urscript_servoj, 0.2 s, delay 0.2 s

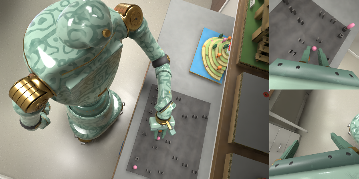R joints -2 20 -98 29 -83 51 26, -215 -260 529, -81 25 -53, 53 71 -47, 110. L joints 42 18 -45 107 68 -106 47, 499 45 908, 36 -32 -88, -65 -76 1, 26. Torso joints 342. Base. Camera 425 -224 1945, -16 32 -93, 73 68 11
servoj([-0.0354, 0.3573, -1.7071, 0.5019, -1.4537, 0.8898, 0.4522]) # right
rq_move(0) # right
servoj([0.7263, 0.3190, -0.7898, 1.8607, 1.1811, -1.8499, 0.8128]) # left
rq_move(194) # left
set_torso([0.342])
set_base([0.000, 0.000, 0.0000])

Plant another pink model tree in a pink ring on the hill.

servoj([0.7114, 0.3096, -0.7982, 1.8194, 1.1344, -1.7909, 0.7668]) # left
set_base([0.000, 0.000, 0.0001])
